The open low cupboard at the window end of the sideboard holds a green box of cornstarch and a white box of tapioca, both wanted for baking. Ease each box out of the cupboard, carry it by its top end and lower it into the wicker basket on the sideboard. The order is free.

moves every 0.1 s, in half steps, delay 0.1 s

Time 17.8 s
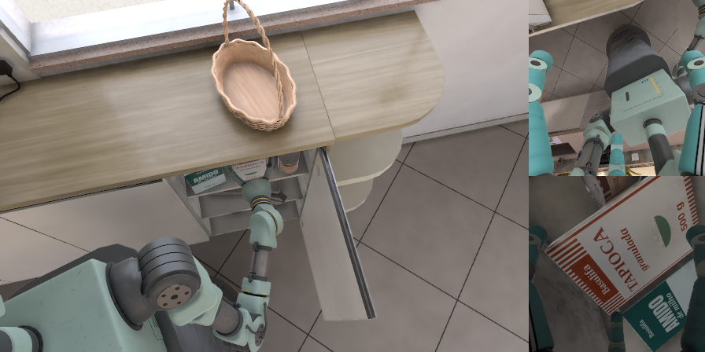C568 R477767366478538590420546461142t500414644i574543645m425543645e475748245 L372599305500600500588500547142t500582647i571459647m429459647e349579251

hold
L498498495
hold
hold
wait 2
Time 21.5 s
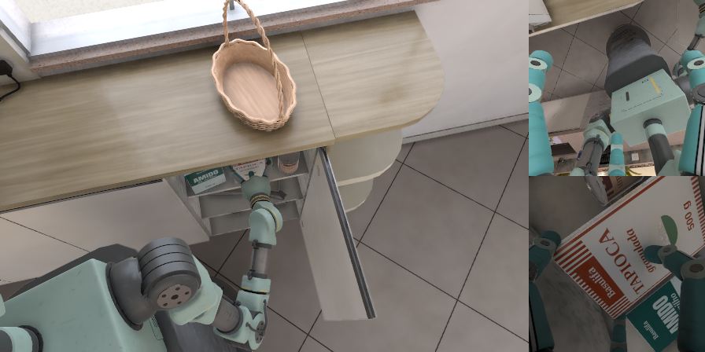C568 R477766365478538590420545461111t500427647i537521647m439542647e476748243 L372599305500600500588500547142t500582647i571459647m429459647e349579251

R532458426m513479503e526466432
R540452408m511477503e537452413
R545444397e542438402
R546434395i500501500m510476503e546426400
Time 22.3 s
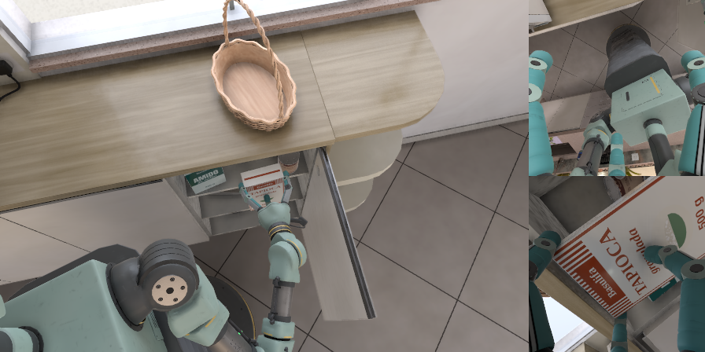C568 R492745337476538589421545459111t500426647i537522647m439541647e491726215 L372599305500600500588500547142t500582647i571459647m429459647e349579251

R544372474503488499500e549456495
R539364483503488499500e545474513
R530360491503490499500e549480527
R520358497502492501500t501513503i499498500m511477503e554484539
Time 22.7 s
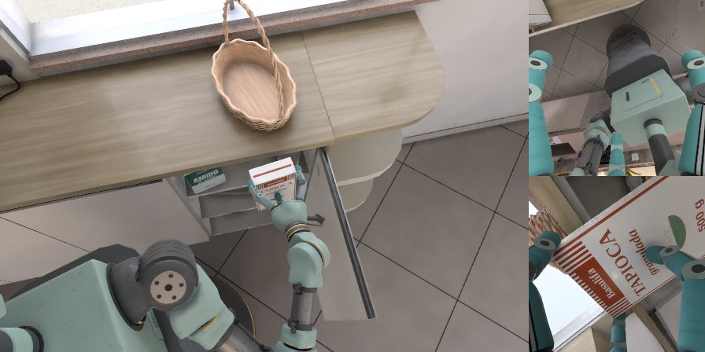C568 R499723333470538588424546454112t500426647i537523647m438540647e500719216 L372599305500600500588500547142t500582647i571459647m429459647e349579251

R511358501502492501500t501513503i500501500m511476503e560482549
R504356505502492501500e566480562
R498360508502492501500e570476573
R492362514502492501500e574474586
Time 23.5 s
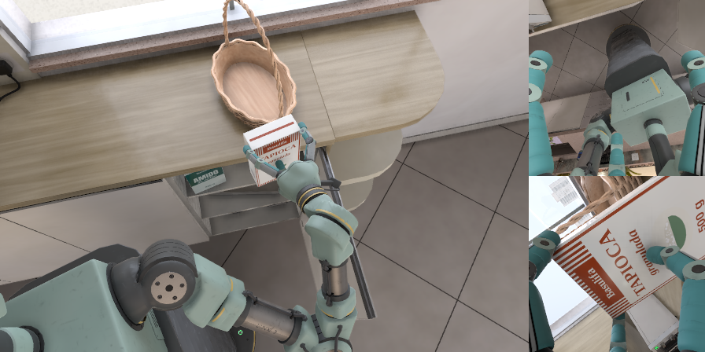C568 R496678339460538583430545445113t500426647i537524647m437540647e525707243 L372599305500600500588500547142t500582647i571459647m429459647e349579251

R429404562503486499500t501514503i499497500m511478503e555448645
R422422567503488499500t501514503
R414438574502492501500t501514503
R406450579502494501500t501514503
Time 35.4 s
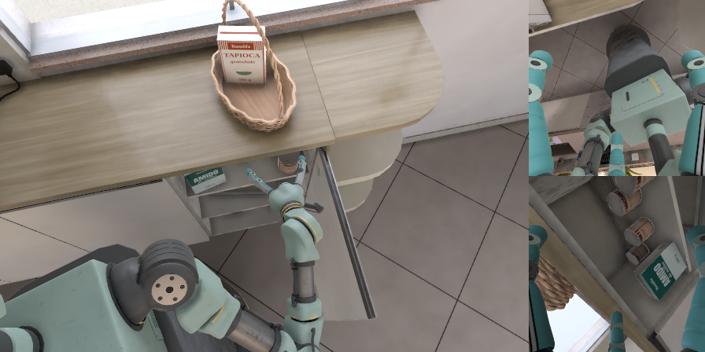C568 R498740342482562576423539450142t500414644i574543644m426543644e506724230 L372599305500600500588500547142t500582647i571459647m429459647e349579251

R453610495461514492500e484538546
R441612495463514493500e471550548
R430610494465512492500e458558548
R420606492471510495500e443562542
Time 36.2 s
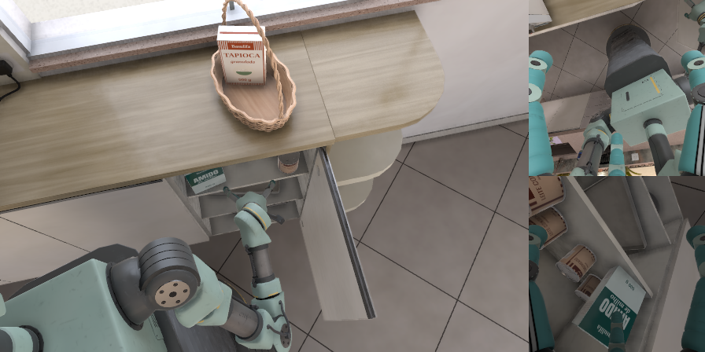C568 R473776339492584554421527446142t500414644i574543644m426543644e488741239 L372599305500600500588500547142t500582647i571459647m429459647e349579251

R413512475522478505500e449502444
R433490477527476506500e474486440
R451476477530476507500e498474442
R461468479529476509500e514466446
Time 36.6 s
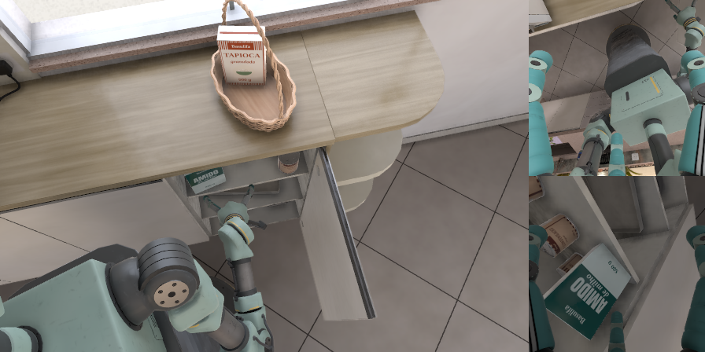C568 R460777336482576563427533440142t500414644i574543644m426543644e481740229 L372599305500600500588500547142t500582647i571459647m429459647e349579251

R471464482528478511500
R477462483526480510500
R483466486523484508500
R486472488518486508500
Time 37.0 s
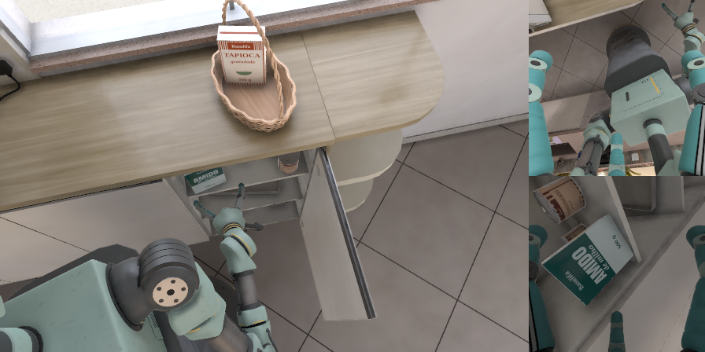C568 R455771333470564571433539437142t500414644i574543644m426543644e486734222 L372599305500600500588500547142t500582647i571459647m429459647e349579251

R490478490514490508500
R495484493511492506500
R496488495
hold
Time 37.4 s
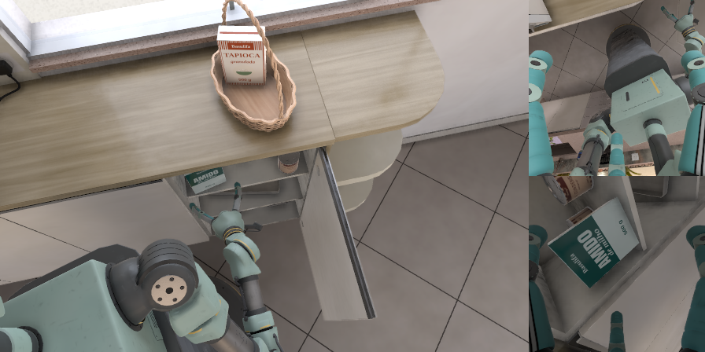C568 R454768332464558574435541436142t500414644i574543644m426543644e490730220 L372599305500600500588500547142t500582647i571459647m429459647e349579251

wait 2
R499498497
hold
R498498499
R493500508504502502500
R488502518507504504500
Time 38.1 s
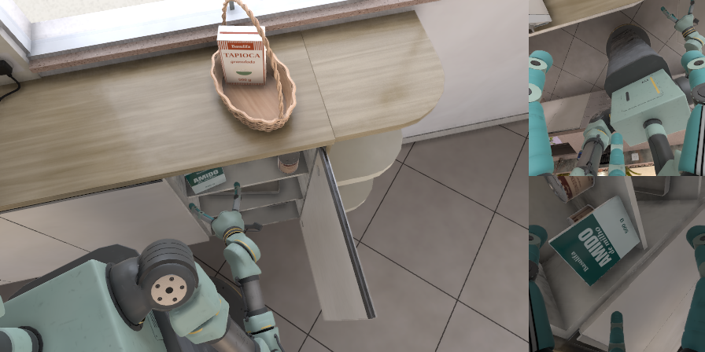C568 R453768332464557574435541436142t500414644i574543644m426543644e490731221 L372599305500600500588500547142t500582647i571459647m429459647e349579251

R478506536512506507500
R470508550517508507500e447546526
R464510565520508509500e442552539
R461510575522506510500e450552550
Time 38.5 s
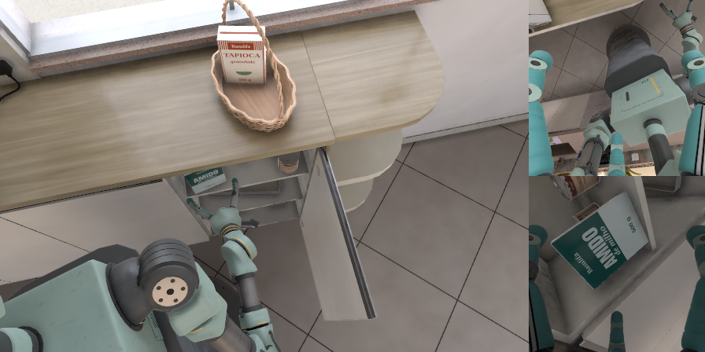C568 R450769339465550579431543442142t500414644i574543644m426543644e482737225 L372599305500600500588500547142t500582647i571459647m429459647e349579251

R463508575520502509500e468544558
R466506570517500507500
R472502562511498504500
R476500553
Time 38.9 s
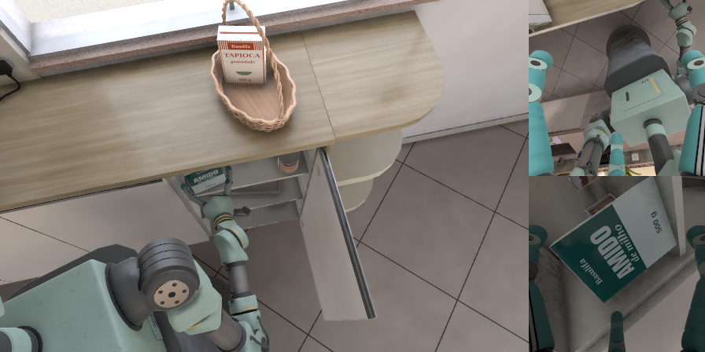C568 R443770352464539584428546448142t500414644i574543644m426543644e478744235 L372599305500600500588500547142t500582647i571459647m429459647e349579251

R481498542
R484498530
R490496518
R494496506
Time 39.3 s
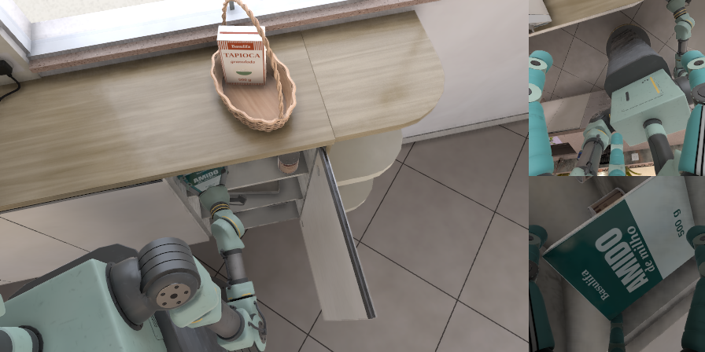C568 R440771360463538585428546448142t500414644i574543644m426543644e476747241 L372599305500600500588500547142t500582647i571459647m429459647e349579251

hold
hold
hold
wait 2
R500498500
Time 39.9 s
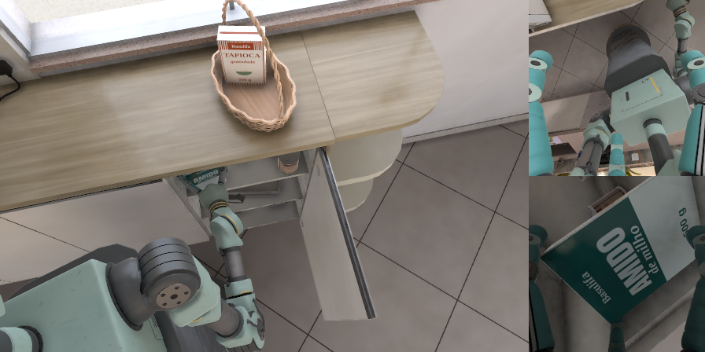C568 R440771360463538585428546448142t500414644i574543644m426543644e475747241 L372599305500600500588500547142t500582647i571459647m429459647e349579251

hold
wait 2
Rt500508502i497498502m503498502
Rt500515502i491495502m509495502
Rt500512502i491495502m509495502
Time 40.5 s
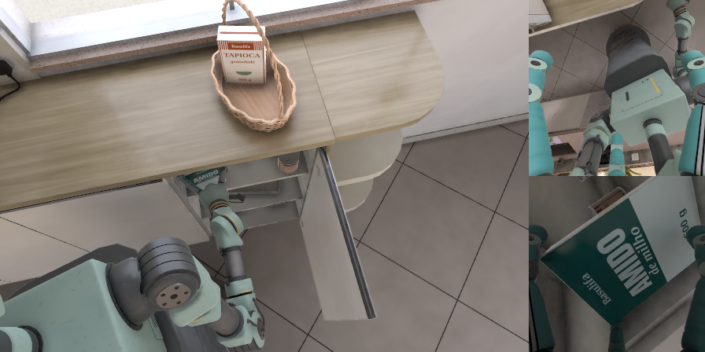C568 R440771361463538585428546448142t500419646i573542645m427542645e476747242 L372599305500600500588500547142t500582647i571459647m429459647e349579251

Rt500507500i491494501m497502499
Rt500496501i489493501
Ri489494500
Rt500496500i490494500m498501499
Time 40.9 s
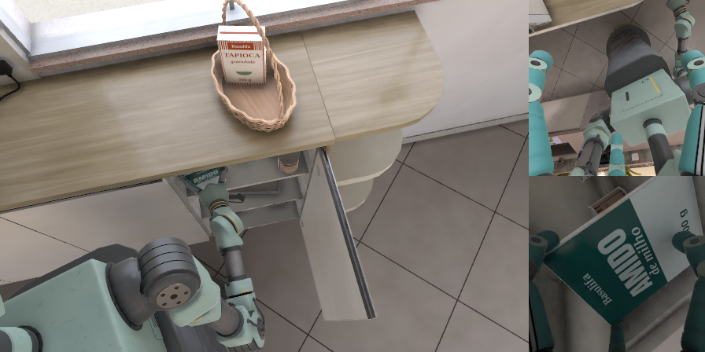C568 R440771361463538585428546448138t500423647i559534647m426543644e476747242 L372599305500600500588500547142t500582647i571459647m429459647e349579251

Ri491495500
Rt500507502i496498501m508495504
Rt500514503i490494501m517490507
Rt500518503i485492500m522487508
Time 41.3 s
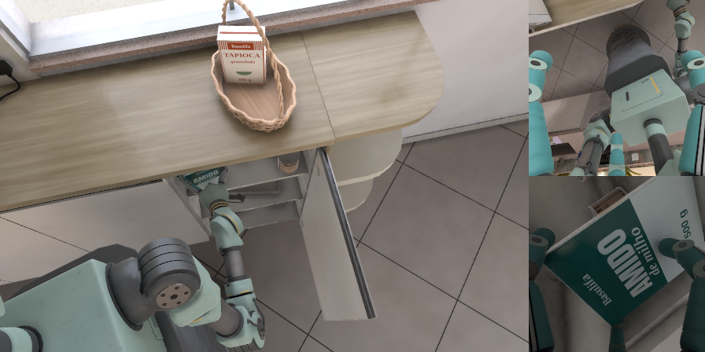C568 R440771361463538585428546448130t500423647i550529647m428543645e476747242 L372599305500600500588500547142t500582647i571459647m429459647e349579251

hold
Rm516487505
Ri498498500
hold
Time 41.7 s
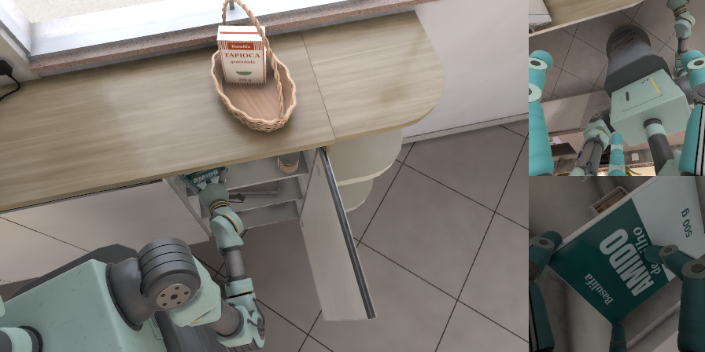C568 R440770361463538585428546448114t500427648i536521647m433542647e476747242 L372599305500600500588500547142t500582647i571459647m429459647e349579251

hold
Rm513486505
hold
R500498496
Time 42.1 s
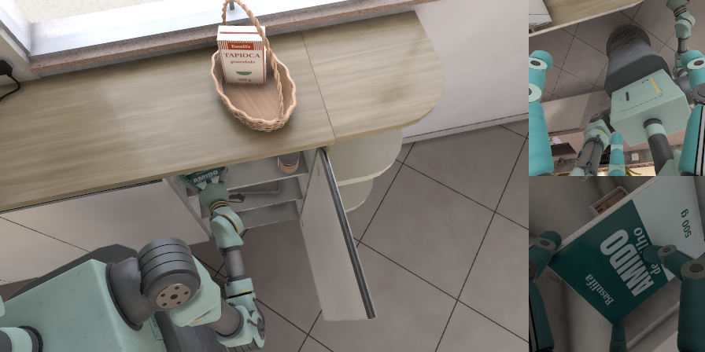C568 R440770361463538585428546448114t500426647i536521647m433542646e476747242 L372599305500600500588500547142t500582647i571459647m429459647e349579251

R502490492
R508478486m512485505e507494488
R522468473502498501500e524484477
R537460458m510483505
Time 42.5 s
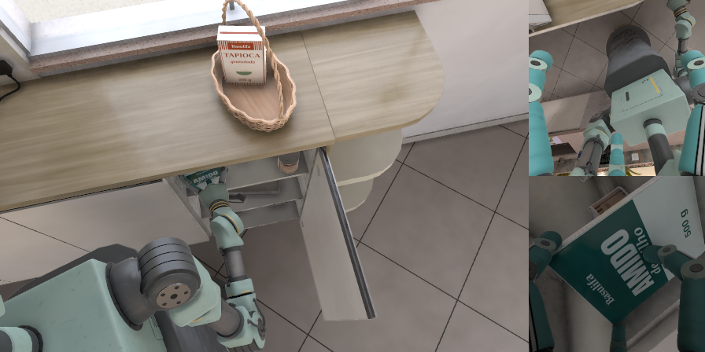C568 R441769360463538585428546448113t500427648i537521647m434544646e477746240 L372599305500600500588500547142t500582647i571459647m429459647e349579251

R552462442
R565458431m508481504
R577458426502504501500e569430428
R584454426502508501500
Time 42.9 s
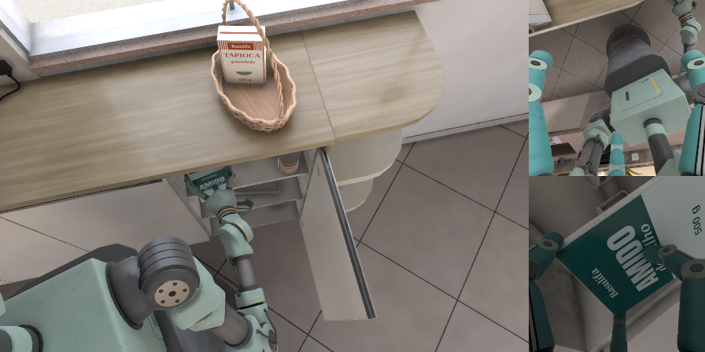C568 R450763350462538584428546447112t500429648i537521647m435542647e489737230 L372599305500600500588500547142t500582647i571459647m429459647e349579250

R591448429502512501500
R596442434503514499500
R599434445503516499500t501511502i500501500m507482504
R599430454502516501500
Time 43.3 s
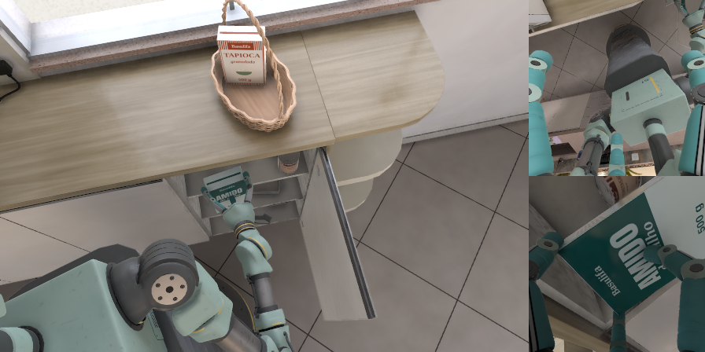C568 R466755339468538587425546453111t500429648i536521647m434542647e498722217 L372599305500600500588500547142t500582647i571459647m429459647e349579251

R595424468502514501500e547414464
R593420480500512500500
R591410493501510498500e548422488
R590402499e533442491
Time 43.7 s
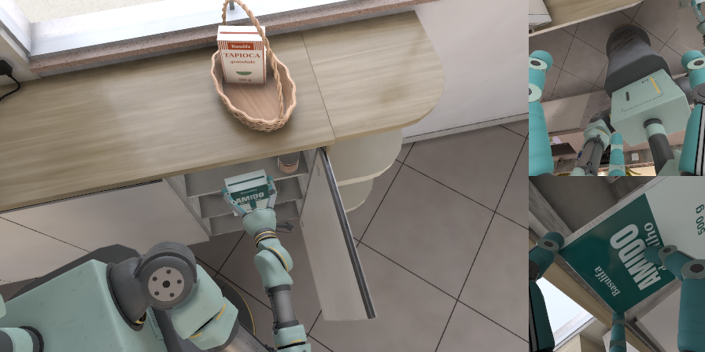C568 R483743334475538589421546459112t500429648i536521647m433542647e507707212 L372599305500600500588500547142t500582647i571459647m429459647e349579251

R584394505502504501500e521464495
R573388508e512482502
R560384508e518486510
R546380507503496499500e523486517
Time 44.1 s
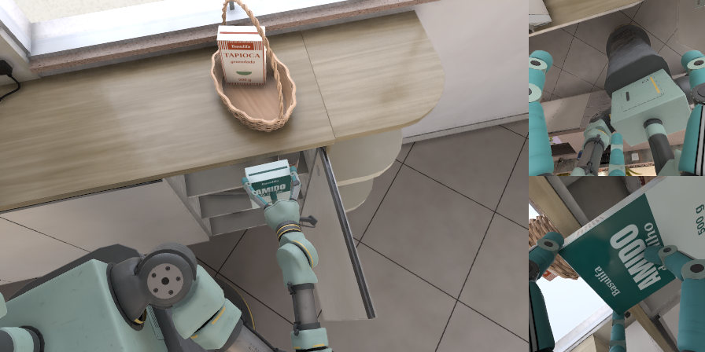C568 R498726335477538589420545460112t500429648i536521647m433542647e510701212 L372599305500600500588500547142t500582647i571459647m429459647e349579251

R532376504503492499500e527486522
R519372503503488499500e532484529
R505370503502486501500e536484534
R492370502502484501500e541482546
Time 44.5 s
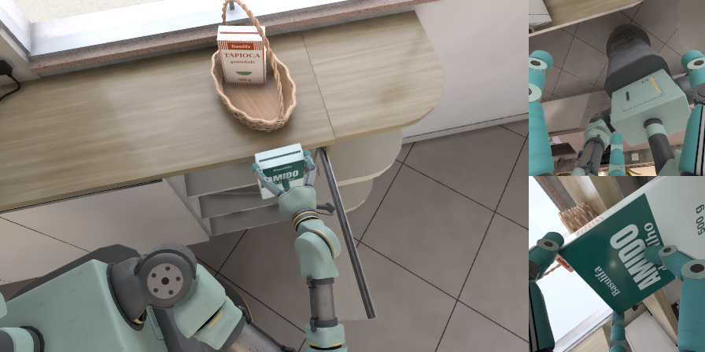C568 R503706337473538588423546456112t500429648i537521647m433542647e516698217 L372599305500600500588500547142t500582647i571459647m429459647e349579250

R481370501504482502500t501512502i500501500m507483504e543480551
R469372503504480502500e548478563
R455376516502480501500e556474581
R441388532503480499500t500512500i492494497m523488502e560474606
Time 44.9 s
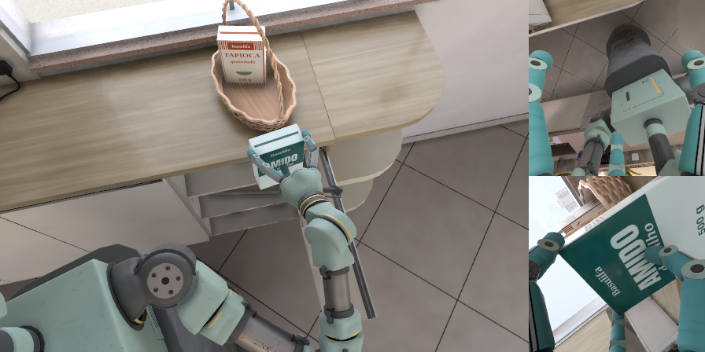C568 R499684337463538585427546449102t500437650i536522647m435532650e524693227 L372599305500600500588500547142t500582647i571459647m429459647e349579250

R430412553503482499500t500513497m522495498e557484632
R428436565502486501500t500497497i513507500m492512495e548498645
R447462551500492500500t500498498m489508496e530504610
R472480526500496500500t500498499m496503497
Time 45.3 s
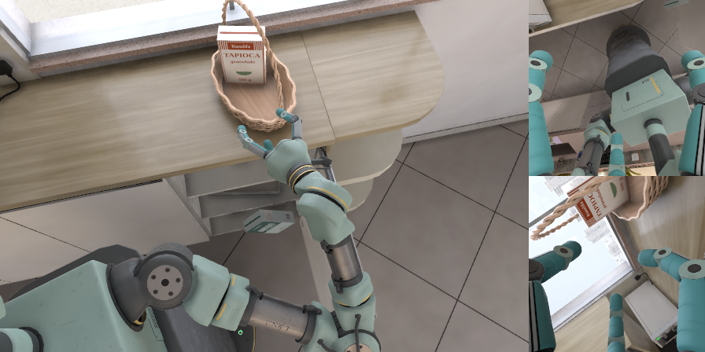C568 R488670346455537581433546442092t500444647i538522646m447530649e533691249 L372599305500600500588500547142t500582647i571459647m429459647e349579250

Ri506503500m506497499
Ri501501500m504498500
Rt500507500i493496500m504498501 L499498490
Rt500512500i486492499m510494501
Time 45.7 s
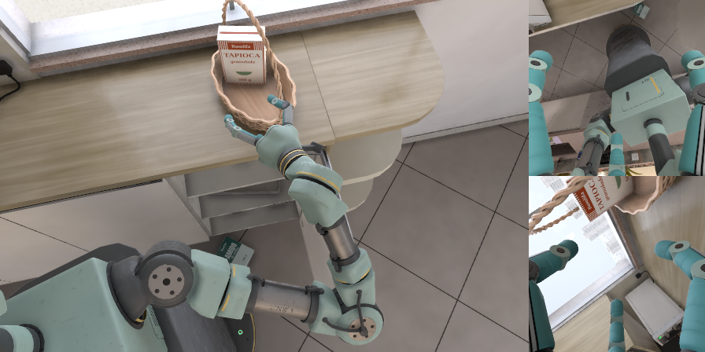C568 R486668348454538581434546441097t500445647i547527647m448530647e533691251 L372599305500600500588500547142t500582647i571459647m429459647e349579250

Rt500498500i502501500m503498500
R500502500498500499500t500485500i515508500m493504499
R502510496496500500500t500477500i524513500m483510499e497508501
R504526489489500499500t500474499i525514499m479512499e494520503
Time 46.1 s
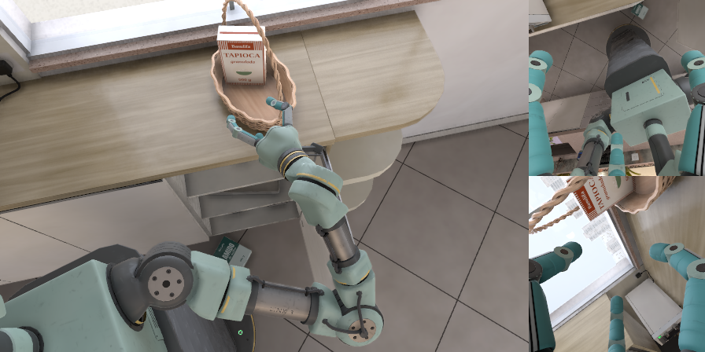C568 R486669349454538580434546441102t500441647i550529647m448530647e533691251 L372599305500600500588500547142t500582647i571459647m429459647e349579251

R508542482485500498500t500475496i523514495m478513495e489536503
R513562477479498497500t500483496e484548507
R516580475471498498500t500494498e481558510
R519596474467498498500t500497499e475564512
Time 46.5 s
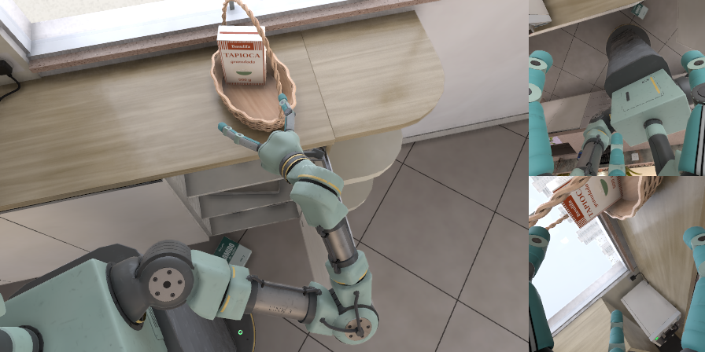C568 R488677346454546576434540436142t500413644i575544643m425543643e531699252 L372599305500600500588500547142t500582647i571459647m429459647e349579250

R520610472462500498500t500498499e474556502
R520618472462504495500i501500500e477540483
R516620470462506495500e482522470
R515620469464510491500e484516464
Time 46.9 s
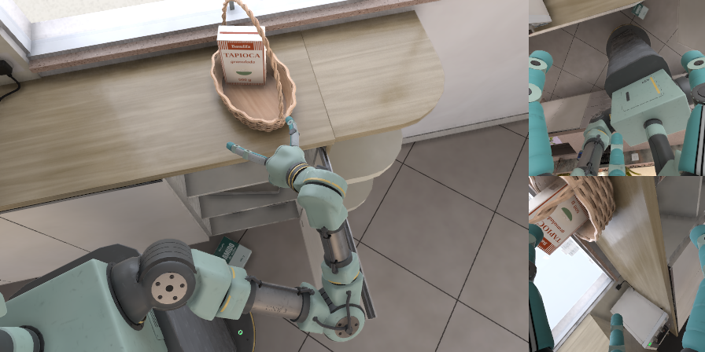C568 R491697342455561565434527429142t500411643i577545642m423544643e527707250 L372599305500600500588500547142t500582647i571459647m429459647e349579250

R515622469465512490500e483514465
R516620470467514486500e482516474
R515618472469514485500
R516618475469514485500
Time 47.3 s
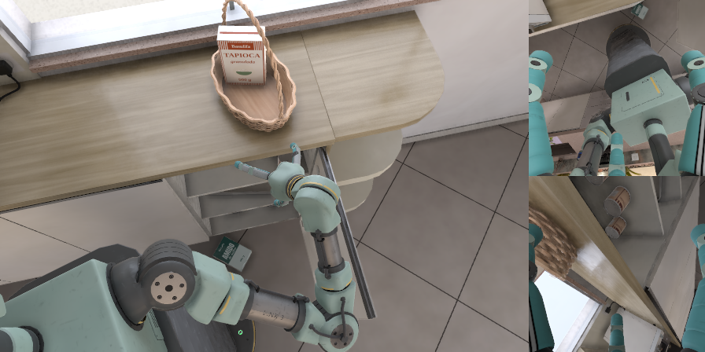C568 R494719337463576554431516430142t500411643i577545642m423544642e523710245 L372599305500600500588500547142t500582647i571459647m429459647e349579250

R516618475468512483500
R516622475467512482500e488518500
R516622475465510481500e489522508
R515624476465510481500
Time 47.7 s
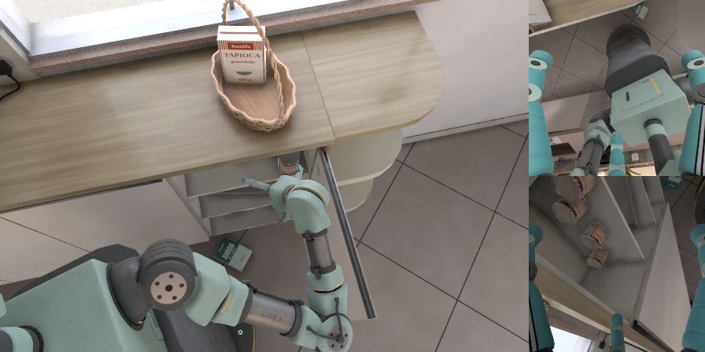C568 R497740332475588540427510432142t500411643i577545642m423544642e521713244 L372599305500600500588500547142t500582647i571459647m429459647e349579251

R514622478466510479500
R515624481466508479500e491524529
R515624481466506479500e489530537
R515624481465504481500e486534542
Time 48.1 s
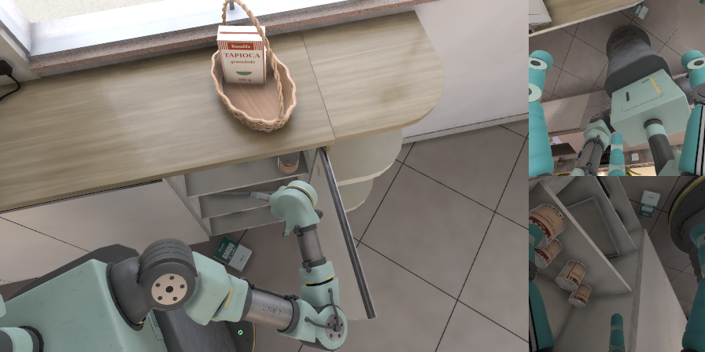C568 R501763329487597522424505435142t500411643i577545642m423544642e519718248 L372599305500600500588500547142t500582647i571459647m429459647e349579251

R511624481465504481500
R511624481468502480500
R510626478471502482500
R509626475473500483500
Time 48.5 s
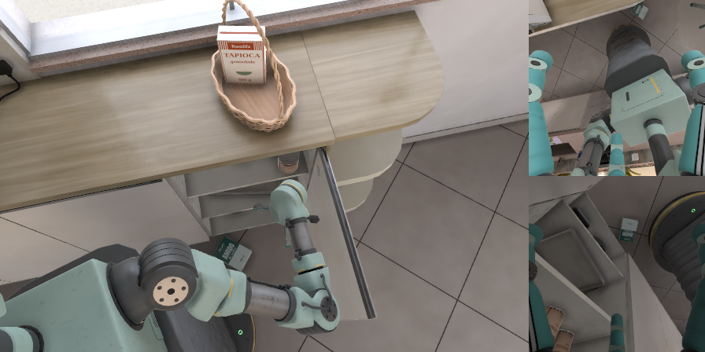C568 R503785325499600502423500436142t500411643i577545642m423544642e516724256 L372599305500600500588500547142t500582647i571459647m429459647e349579250

R507626474476500485500
R505622475481500485500e451552530
R503618474484500487500e448552524
R500606475488498489500e450546520
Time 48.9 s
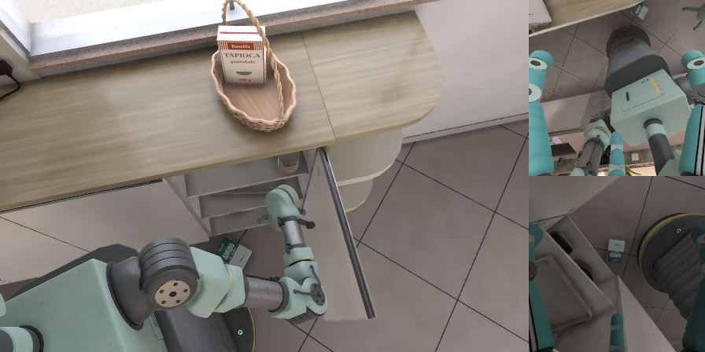C568 R505807321508599488423498436142t500411643i577545643m423544642e509732261 L372599305500600500588500547142t500582647i571459647m429459647e349579250

R500590475491498491500e457536515
R500570479495498493500e466526511
R500550484e475520509
R499532490499500497500
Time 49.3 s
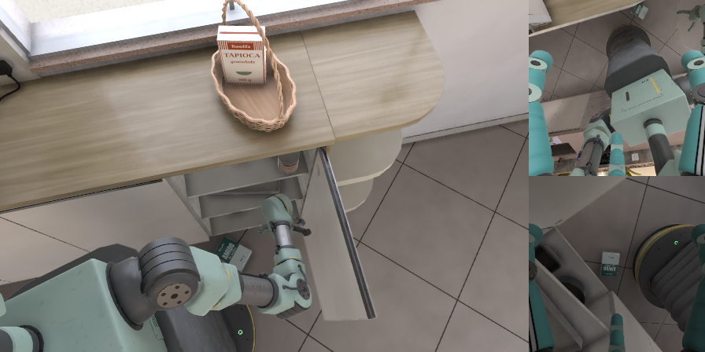C568 R505823317513598482424498436142t500411643i577545643m423544642e502737263 L372599305500600500588500547142t500582647i571459647m429459647e349579250

hold
hold
hold
hold
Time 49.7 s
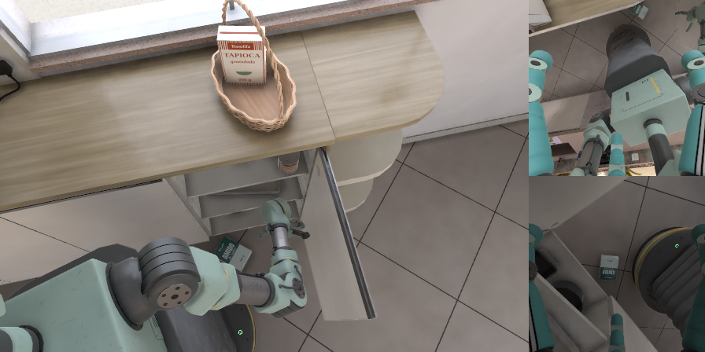C568 R505826316513597482424499436142t500411643i577545643m423544642e501738263 L372599305500600500588500547142t500582647i571459647m429459647e349579250

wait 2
R501500498 L498502495
R501508498e501510503 L498508495e503512504
R499516497e501520503 L497518496e505522503
R499526497e502532501 L499530497e508534502
R499534497e502542501 L500540496e506542501
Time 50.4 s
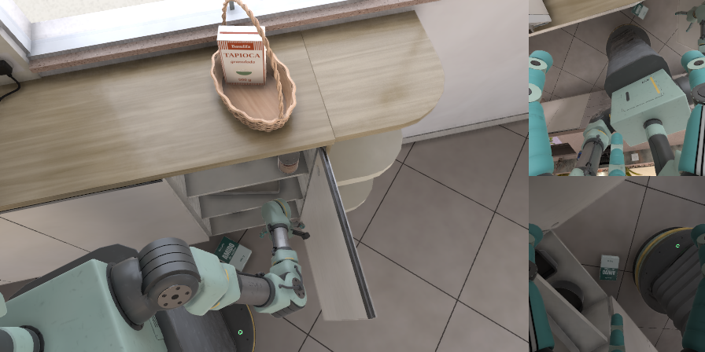C568 R505828316513597482424499436142t500411643i577545643m423544642e501741263 L372601305500600500588500547142t500582647i571459647m429459647e349581251

R501544498e501548503 L498548495e501550503
R500554500e500554504 L499556493e494556503
R498562499e496558507 L498564495e484558505
R498560499e497558505 L498562495e485556503
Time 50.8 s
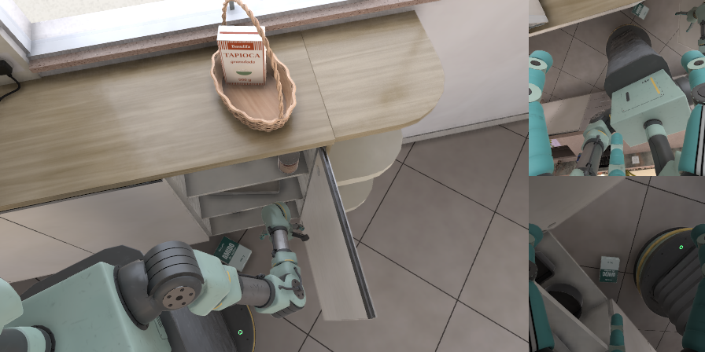C568 R505837316513597482424499436142t500411643i577545643m423544642e501749264 L372610305500600500588500547142t500582647i571459647m429459647e347590251

R499554497e498554504 L498556495e494554503
R499548497e499552502 L498550495e501554503
R501548498e499552502 L498550495e504554502
R501550498e499554502 L500552496e503554504
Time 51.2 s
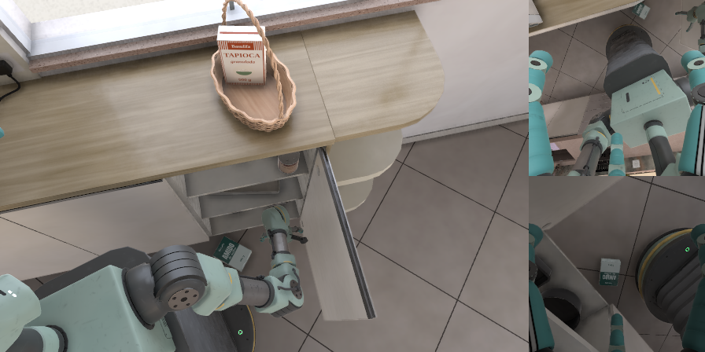C568 R505847316514597482424499435142t500411643i577545643m423544642e501759264 L372620305500600500588500547142t500582647i571459647m429459647e346599251

R499552497e498554504 L498554495e501554503
R498548499e501554503 L497550496e503554504
R498550499e501552503 L497552496e501554503
R500548500e501552503 L497550496e505554503
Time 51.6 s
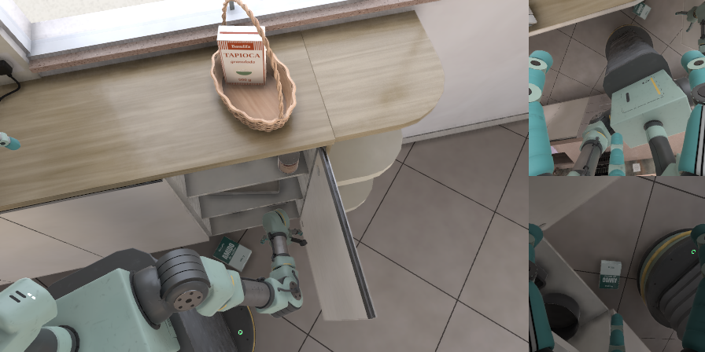C568 R505856316513597482424499436142t500411643i577545643m423544642e501768264 L372629305500600500588500547142t500582647i571459647m429459647e346609251

R501550498e499554502 L500552496e501554503
R501548498e499554502 L500550496e503554504
R498548499e499552502 L500548496e504554502
R498546499e501552503 L498548495e505552503
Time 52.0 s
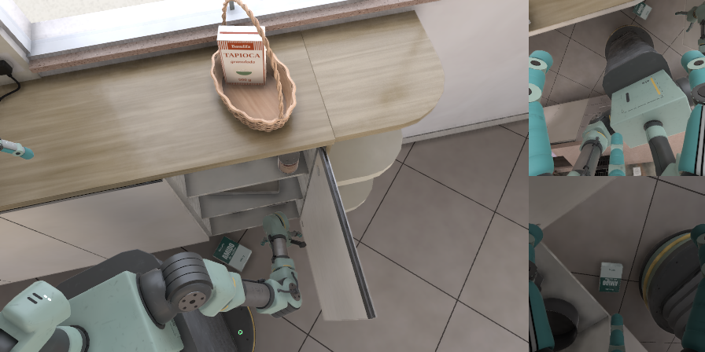C568 R505865316513597482424499436142t500411643i577545643m423544642e501777264 L372638305500600500588500547142t500582647i571459647m429459647e346618251

R498548499e501552503 L498550495e504552502
R499548497e499552502 L498550495e504552502
R499550497e499552502 L497552496e501552503
R501548498e499552502 L497548496e503552504
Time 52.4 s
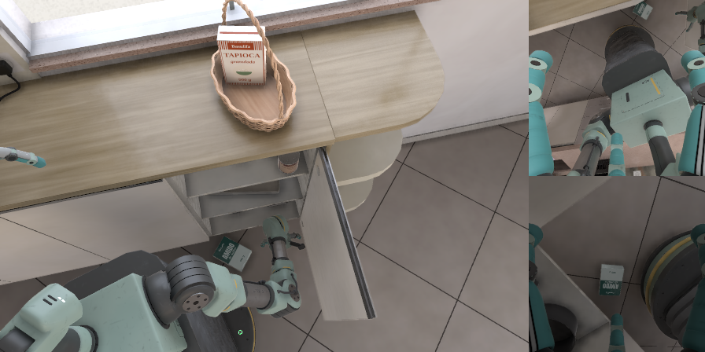C568 R505874316513597482424499436142t500411643i577545643m423544642e501786264 L372647305500600500588500547142t500582647i571459647m429459647e346626251

R501548498e499552502 L499550497e501552503
R500546500e501550503 L500548496e505552503
R498550499e499552502 L500552496e501552503
R498550499e501552503 L498550495e501554503
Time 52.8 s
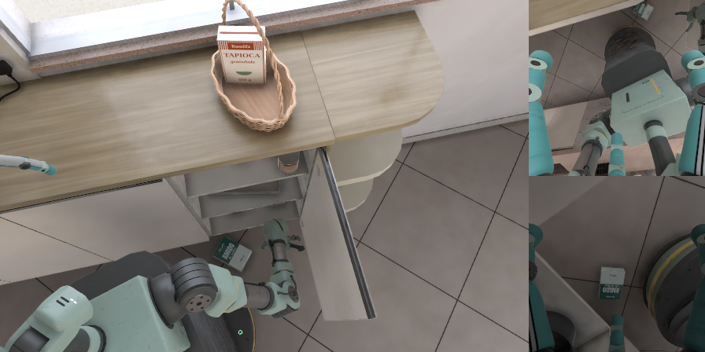C568 R505882316513597482424499436142t500411643i577545643m423544642e501795264 L372656305500600500588500547142t500582647i571459647m429459647e346635251

R499548497e499554502 L497550496e504554502
R499548497e500552500 L497548496e505554503
R501550498e499552502 L499552497e503554504
R501550498e498552504 L500552496e501554503
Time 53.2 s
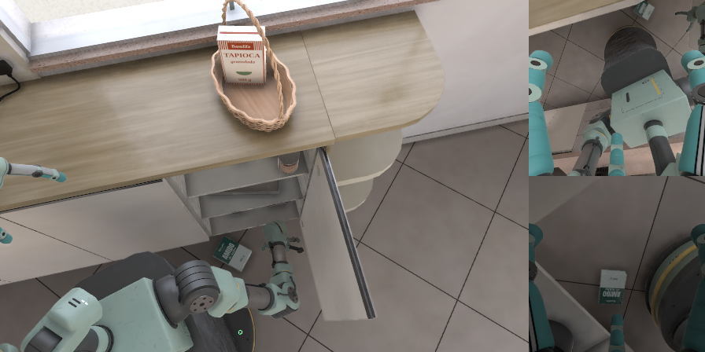C568 R505891316513597482424499436142t500411643i577545643m423544642e501804264 L372665305500600500588500547142t500582647i571459647m429459647e346644251

R500550500e498554504 L499552497e501554503
R500548500e499552502 L497550496e504554502
R498544499e502552501 L497546496e511554501
R498538499e504550497 L500538496e524552502
